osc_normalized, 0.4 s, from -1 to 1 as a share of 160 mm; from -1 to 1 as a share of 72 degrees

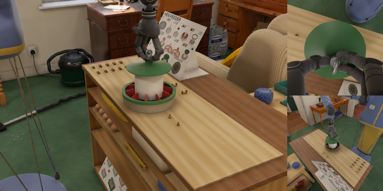R 642 -268 212, 0 -1 -100, -24 97 -1, 10, tips 0 -20 159, 15 12 160, -15 13 160. Base. Camera 66 -1439 706, 38 81 -46, 90 -43 -1

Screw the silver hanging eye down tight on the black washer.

[-0.004, -0.003, -0.001, 0.001, -0.001, -0.586, 1.00, 0.000, 0.000, 0.000, 0.000, 0.000, 0.000, 0.000, 0.000, 0.000, 0.000, 0.000, 0.000]
